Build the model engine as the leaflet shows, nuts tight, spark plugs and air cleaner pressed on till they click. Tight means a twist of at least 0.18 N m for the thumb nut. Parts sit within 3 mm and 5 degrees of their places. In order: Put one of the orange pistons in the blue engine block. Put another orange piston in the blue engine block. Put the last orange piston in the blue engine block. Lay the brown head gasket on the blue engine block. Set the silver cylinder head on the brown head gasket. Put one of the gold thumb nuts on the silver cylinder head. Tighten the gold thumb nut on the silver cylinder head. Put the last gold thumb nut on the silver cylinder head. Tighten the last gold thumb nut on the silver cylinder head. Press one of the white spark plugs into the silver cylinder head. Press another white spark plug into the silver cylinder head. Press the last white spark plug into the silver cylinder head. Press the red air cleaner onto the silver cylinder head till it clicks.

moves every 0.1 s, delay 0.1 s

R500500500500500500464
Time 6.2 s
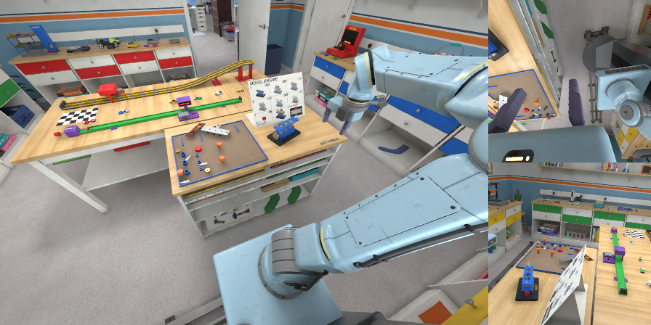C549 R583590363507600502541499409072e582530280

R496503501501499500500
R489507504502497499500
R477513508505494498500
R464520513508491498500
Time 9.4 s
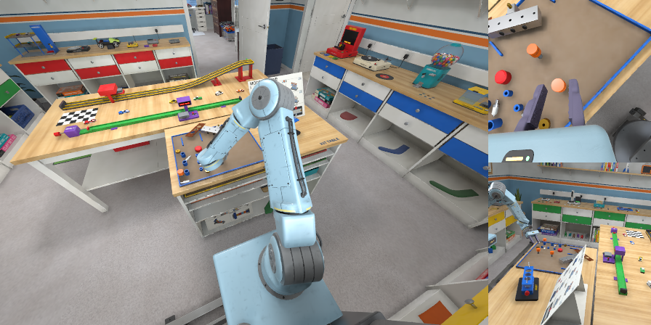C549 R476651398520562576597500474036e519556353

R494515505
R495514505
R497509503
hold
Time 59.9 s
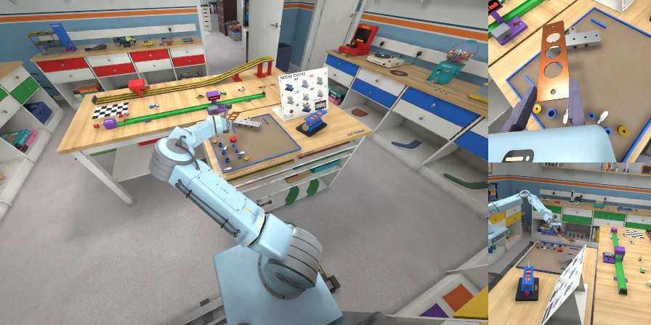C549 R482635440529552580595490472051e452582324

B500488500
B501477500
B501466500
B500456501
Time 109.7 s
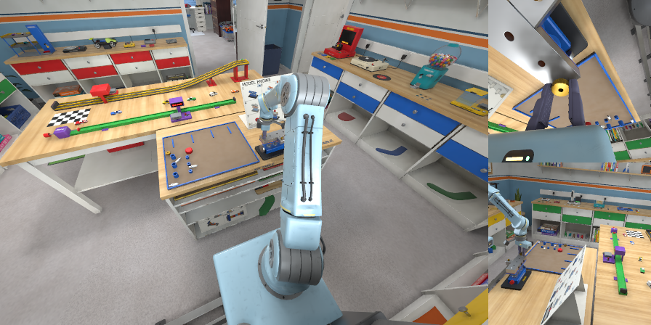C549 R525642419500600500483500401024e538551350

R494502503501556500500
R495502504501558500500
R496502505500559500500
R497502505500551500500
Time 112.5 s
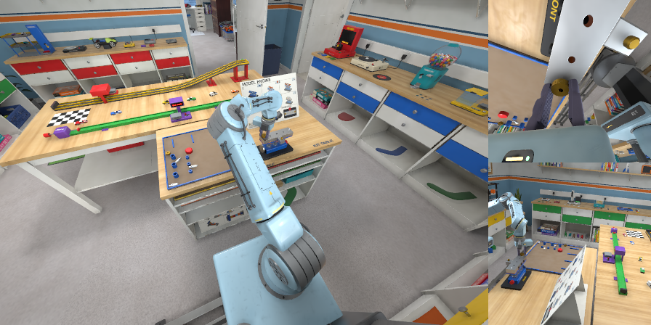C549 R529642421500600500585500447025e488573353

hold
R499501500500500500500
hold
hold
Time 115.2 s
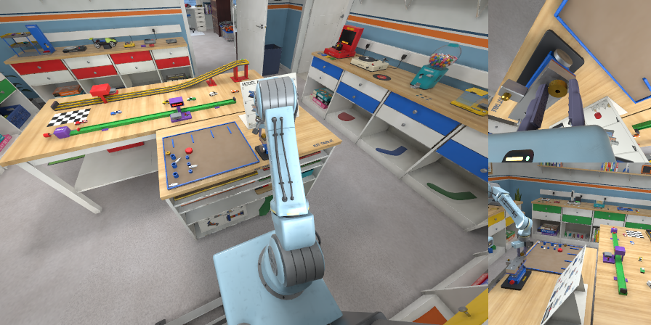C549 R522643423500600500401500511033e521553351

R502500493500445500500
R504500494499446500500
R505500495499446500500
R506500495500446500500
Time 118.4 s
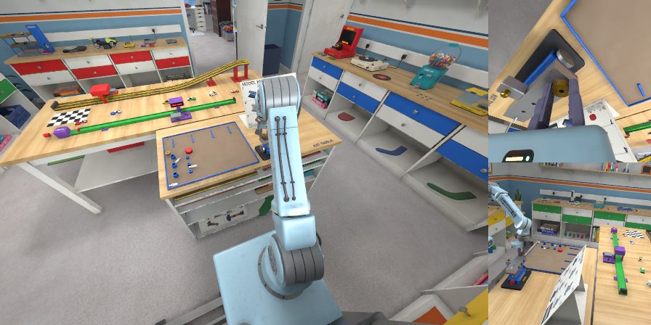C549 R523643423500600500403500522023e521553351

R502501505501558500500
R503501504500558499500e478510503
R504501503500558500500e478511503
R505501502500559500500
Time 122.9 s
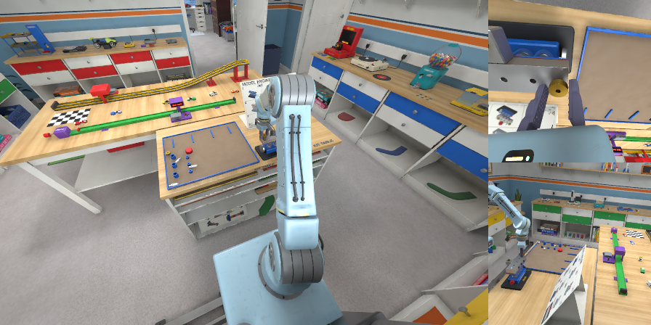C549 R523643420500600500431500427033e530551350

R507500497500446500500
R507499498500446500500
R508500500499445500500
R507501501499446500500
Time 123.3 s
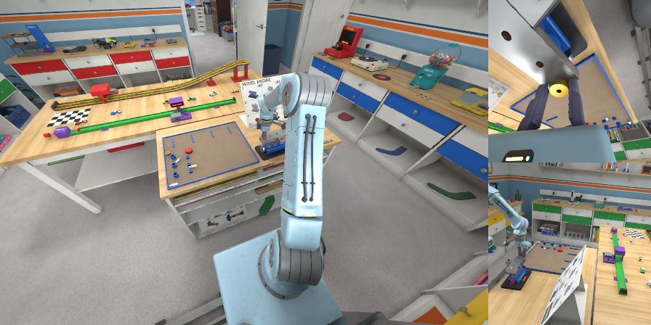C549 R526643419500600500508500400033e539550349

R506500504500447500500
R504500506500449500486
R502500504500468500500
hold
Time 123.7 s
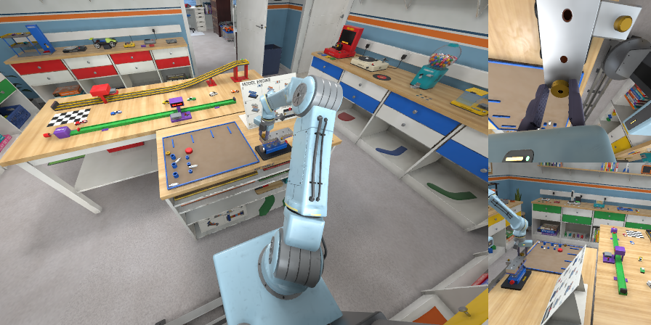C549 R528643420500600500574500433030e546553351

R499500501
hold
hold
R500500500500500500490
hold
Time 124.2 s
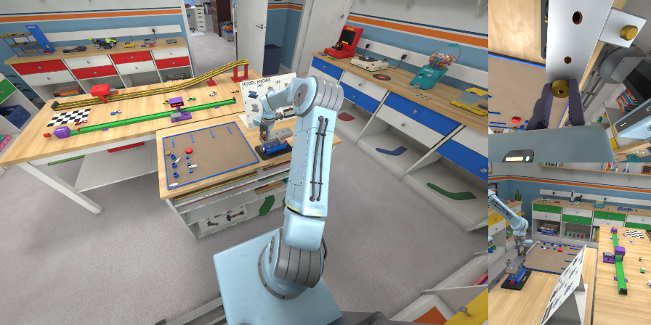C549 R528643420500600500577500436024e547554351

hold
R498500499500523500500
R496500497500545500500
R495500497500554500500
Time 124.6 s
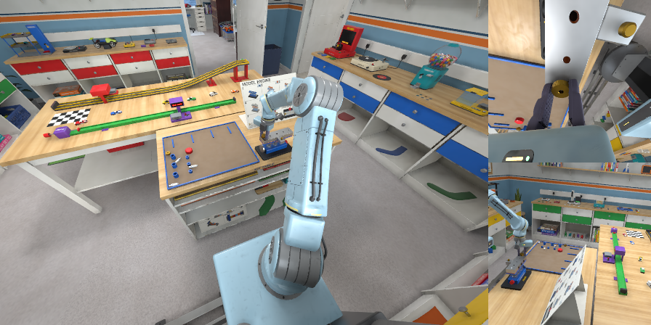C549 R528643420500600500568500426024e546553351

R494501498500555500500
R494501499501556500500
R494501501501555500500
R494501502500556500500
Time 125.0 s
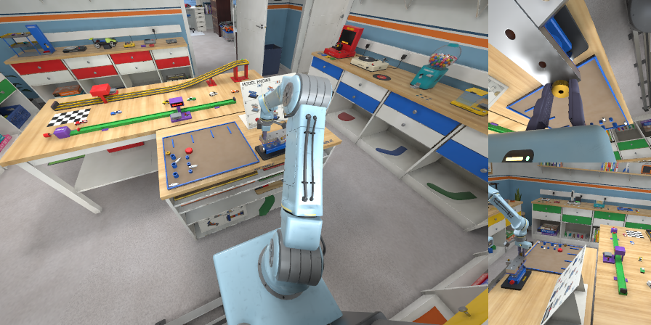C549 R526643419500600500491500400024e538551350

R495501503500557500500
R495501504500557500500
R496501505500558499500
R498501506500558499500
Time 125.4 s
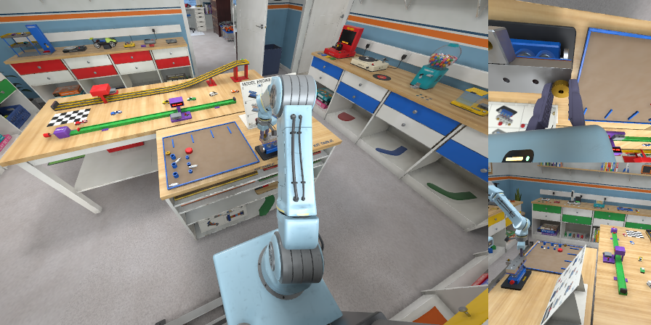C549 R523643420500600500418500443024e530551350

R499501506500559500500
R500501506500558499500
R501501506500559499500
R503501505500559500500
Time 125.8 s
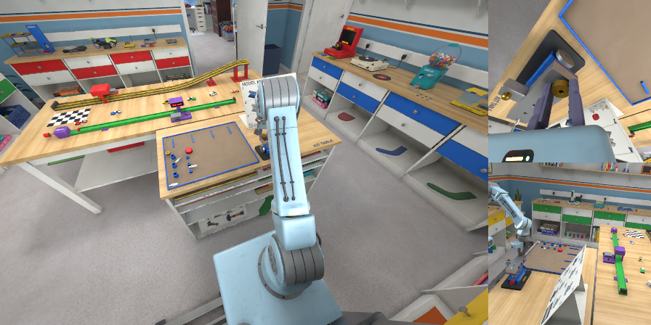C549 R523643423500600500404500527024e521553351

R504501504500559500500
R505501503500558500500
R505501502500558500500e479510503
R506501501500559500500
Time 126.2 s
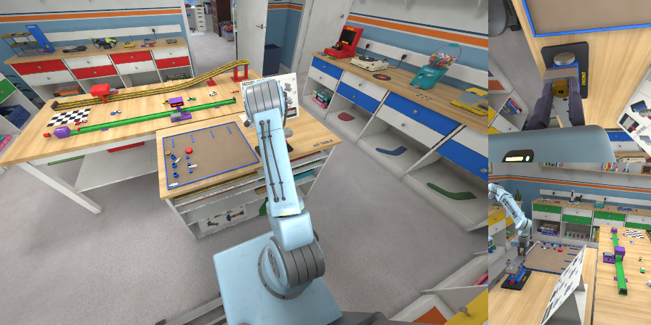C549 R524643425500600500460500592024e513557353

R506501499500558500500
R506501498500559500500
R505501496500559499500
R504501495500558499500
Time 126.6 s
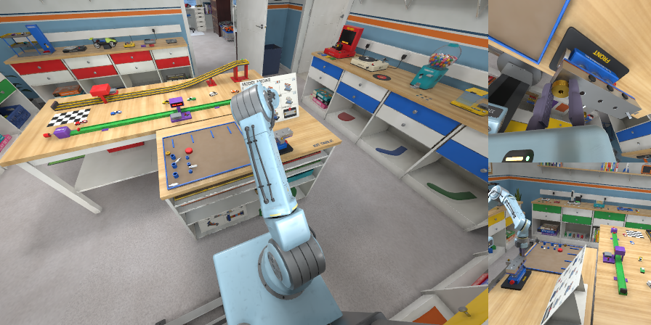C549 R527643425500600500546500589024e504561353

R503501494500559499500
R502501494500559499500
R501501493500558499500
R499501493500559499500
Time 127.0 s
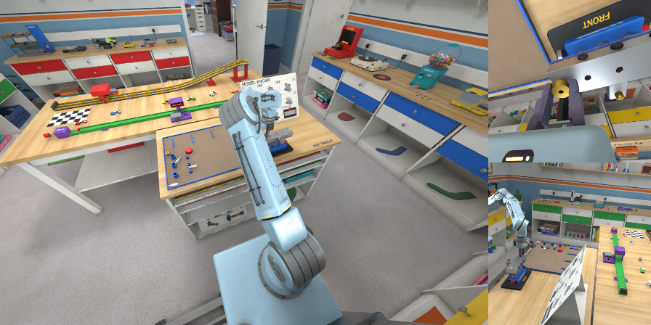C549 R529643423500600500598500521024e496567354

R498501493500559499510
R498501495500543499509
R498501497500520499500
R498501499500505500500
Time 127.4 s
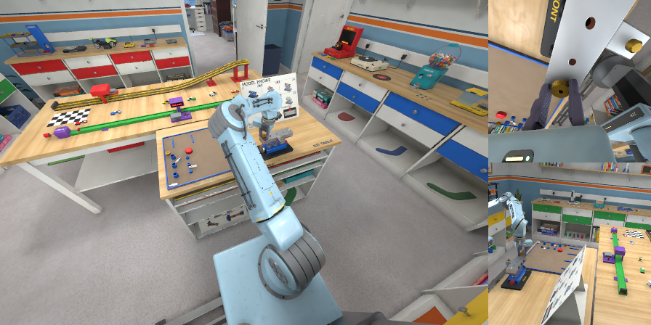C549 R529643421500600500583500444033e488573353

R499501500
hold
hold
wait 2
R502501502500476500500
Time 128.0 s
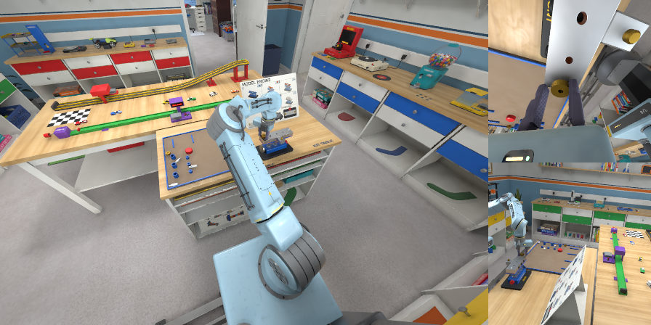C549 R528643421500600500580500440033e487574353

R505501505499452500500
R505501507499444500500
R502500507500445500500
R499499507500446501500
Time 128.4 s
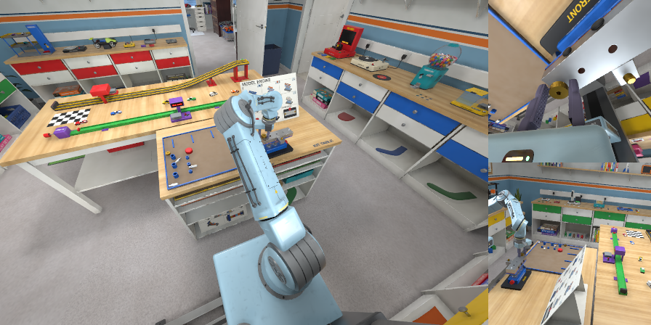C549 R530644423500600500600500502033e493569354

R498499507500446501500
R497500506500445500500
R495500505500446500500
R494500505499446500500
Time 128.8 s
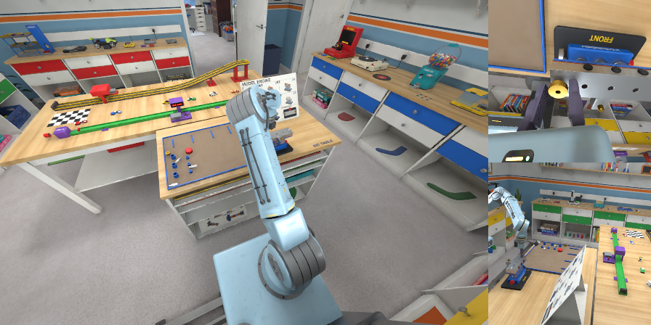C549 R528644425500600500566500575033e502563354

R493500503499445500500
R492500501500446500500
R493500500500447500500
R494500498500447500500
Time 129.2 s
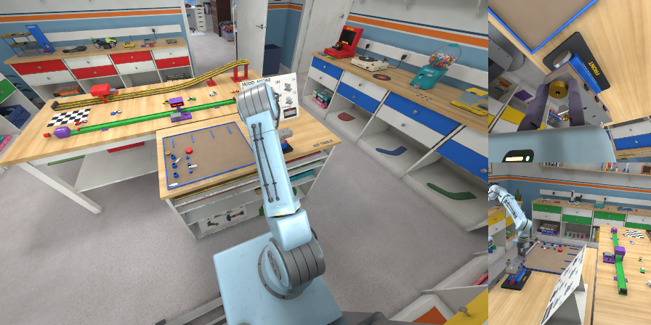C549 R526644426500600500499500600033e510560354

R493500497500445500500
R494499496500445500500
R495500495499445500500
R497500493499446500500
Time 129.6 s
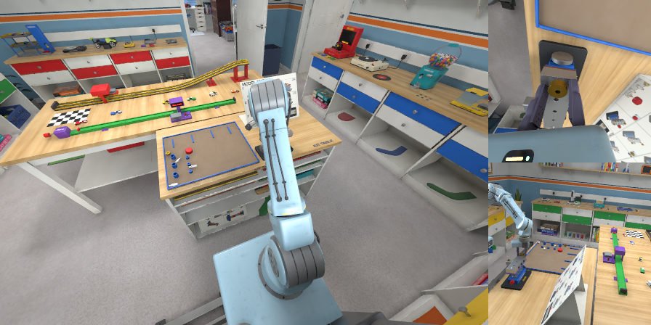C549 R523643425500600501420500560033e516556353

R498500493500446500500
R499500493500446500500
R500500493500446500500
R502500493500446500500
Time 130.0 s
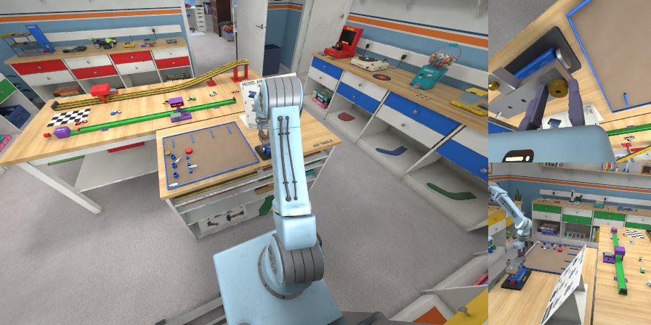C549 R522644422500600500402500481033e524553351

R504500493500446500500
R505500495500445500500
R506500496499446500500
R507500497499446500500
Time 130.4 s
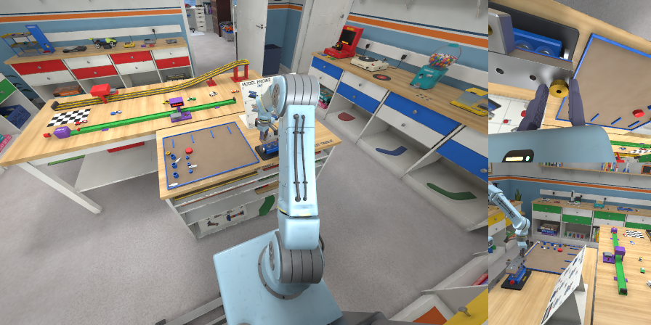C549 R523644420500600500439500421033e532551350

R507500498500446500500
R508500500500445500500
R507500501500446500500
R506500504500448500500
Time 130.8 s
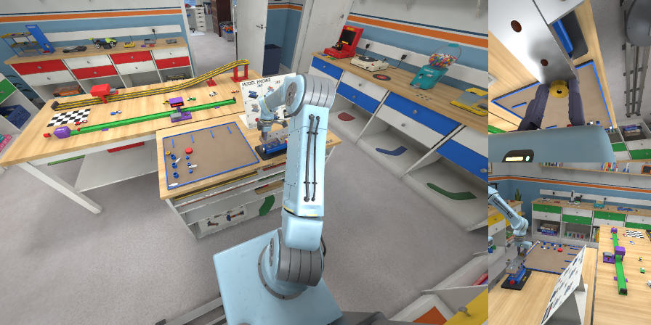C549 R527643419501600500527500404033e541551350

R504500505500449500486
R502501504500468501500
hold
hold
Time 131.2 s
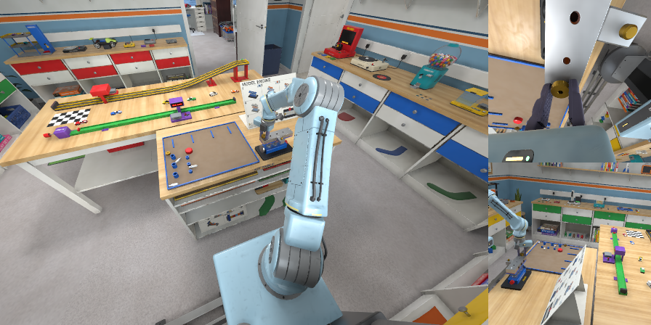C549 R528643420500600500576500435026e548554351

hold
hold
R500500500500500500490
hold
hold
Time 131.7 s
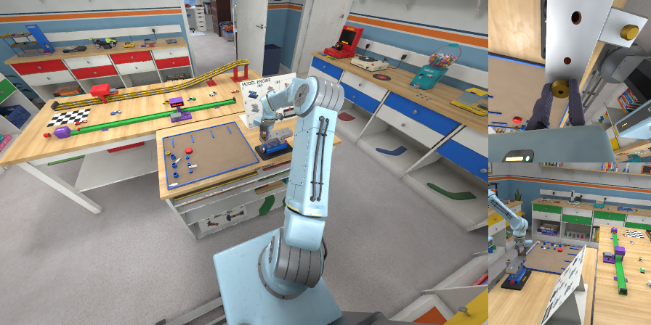C549 R528643420500600500576500435025e548554351

R498500499500523500500
R496500497500545500500
R495500497500553500500
R494500498500555500500
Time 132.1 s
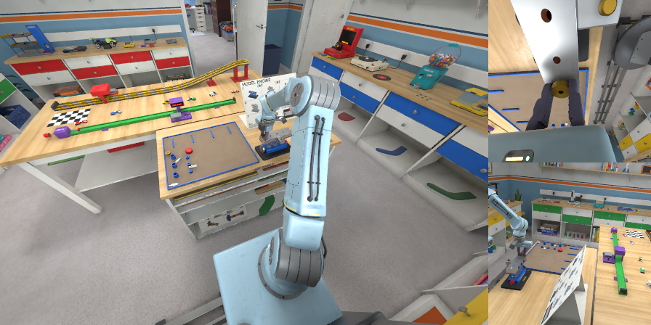C549 R527644420500600500542500409024e545552351

R494500499500556500500
R494500501500556500500
R494500502500556500500
R495500503500556500500
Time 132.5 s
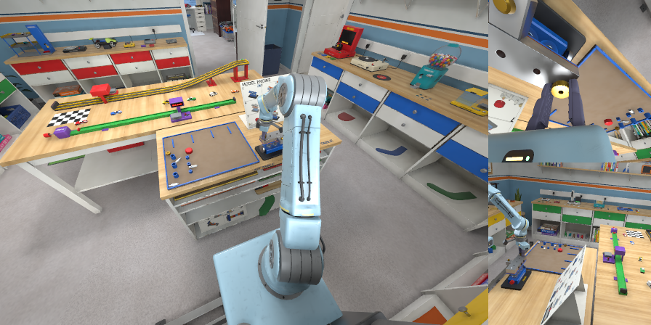C549 R525644419500600500459500409024e536551350

R496500504500557500500
R496501505500559500500
R498501506500559500500
R499501506500559500500
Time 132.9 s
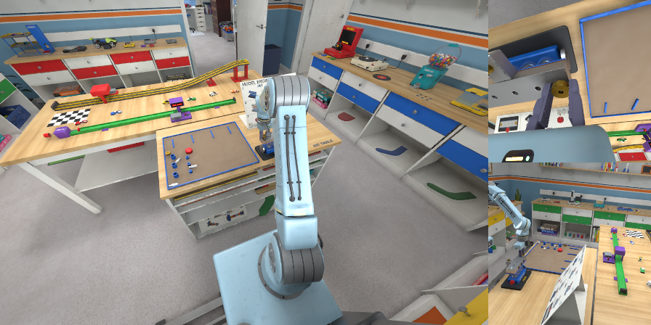C549 R523644421500600500404500474024e527552350

R500501506500557500500
R502501506500558500500
R503501505500558500500
R504501505500559500500
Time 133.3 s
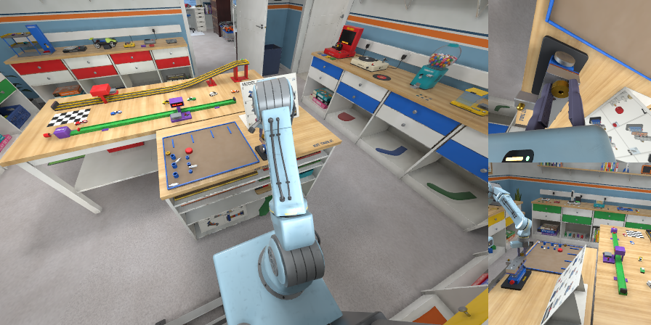C549 R523644424500600500418500558024e519554352

R505501503500558500500
R506501502500558500500
R506501501500559500500e479511502
R506501500500558500500
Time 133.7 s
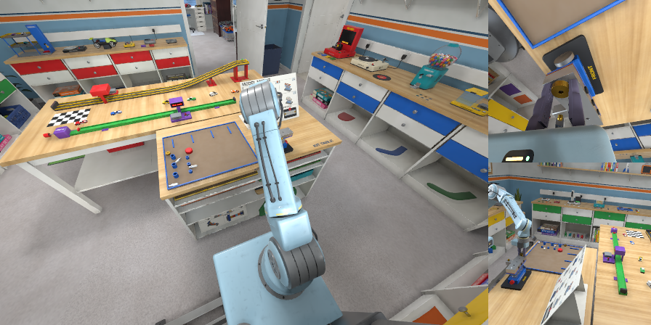C549 R525644425500600500493500600024e511558353

R506501498500559500500
R505501497500559499500
R504501496500557499500
R504501495500558499500
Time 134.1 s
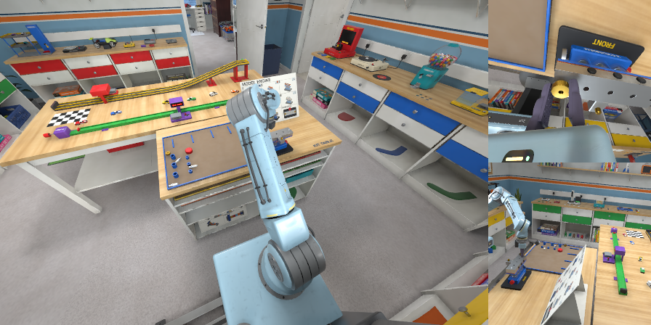C549 R528644425500600500573500569024e502563354

R502501494500559499500
R501501493500559499500
R499501493500559499500
R498501493500558499500
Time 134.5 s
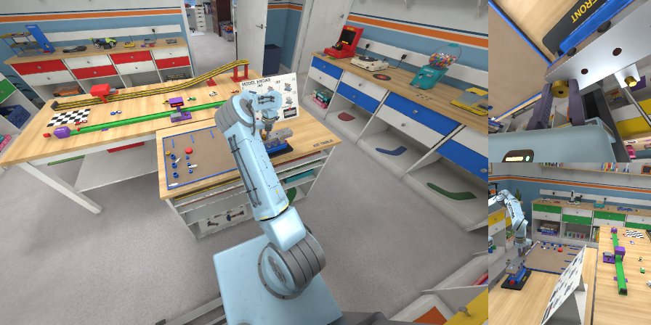C549 R529644422499600500599501487024e494568354

R498501495500543499500
R499501498500519499500
R499501499
hold
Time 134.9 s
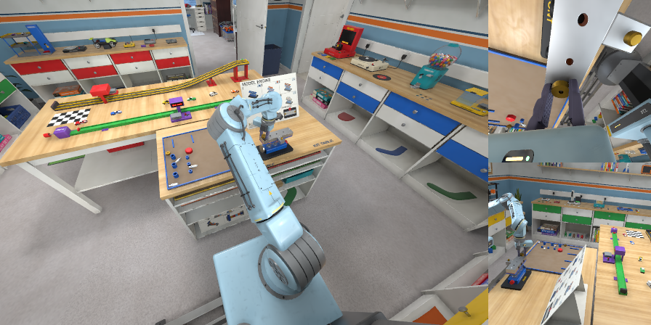C549 R528644421499600500580501440024e487574354

R500500500500500500500
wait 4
R500500500500500500510
R500500500500500500508
hold
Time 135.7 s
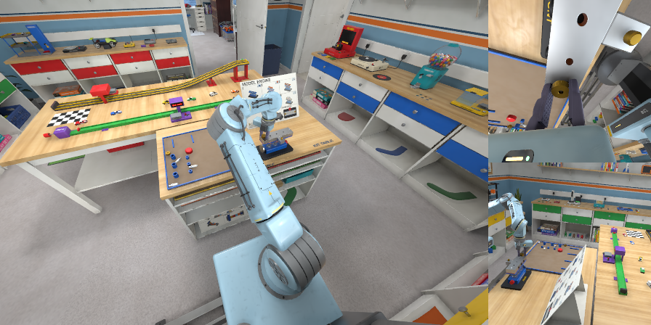C549 R528644421500600500580501440027e487574354

hold
R500500501500488500500
R503501503500467500500
R504501505500451500500
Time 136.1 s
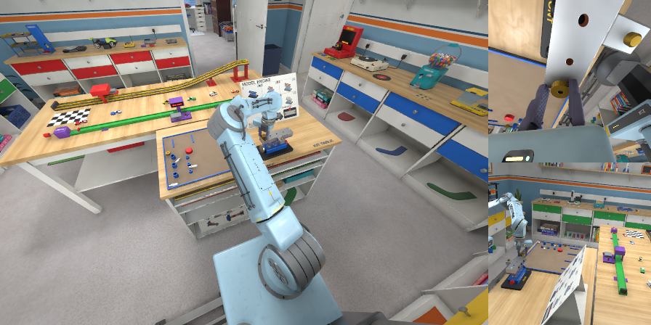C549 R529644421500600500584500445033e488573354

R503500506500444500500
R500500507500442500500
R498500508500443500500
R496500507500442500500
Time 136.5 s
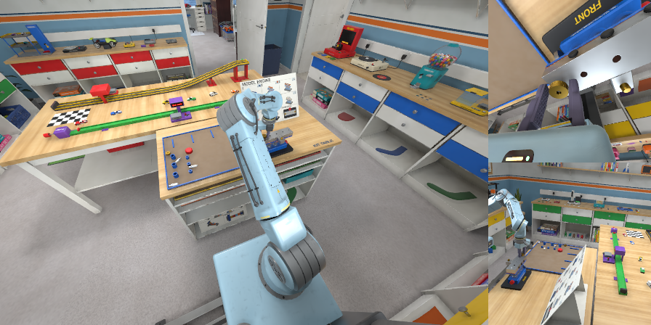C549 R530644423500600500598500521033e497566354

R495500506499443500500
R494500505499444500500
R494500504500443500500
R493500501500443500500
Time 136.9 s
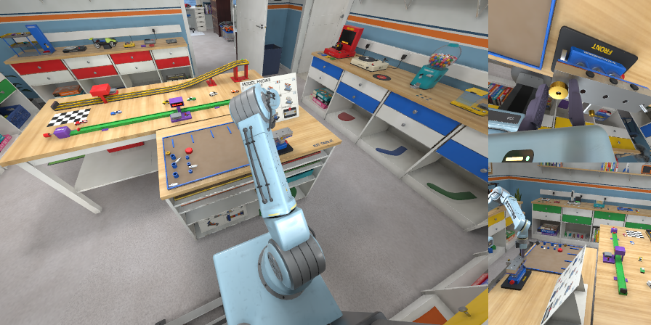C549 R527644426500600500546500589033e505562354

R493500498500443500500
R494500497500452500486
R498500498500475500500
hold
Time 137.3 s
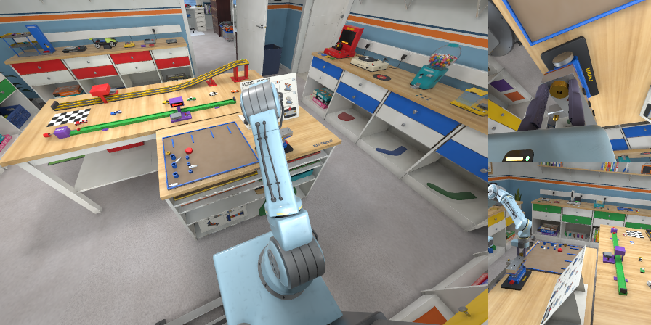C549 R524644426500600501466499594031e512558353

R500500500
hold
hold
R500500501500501500493
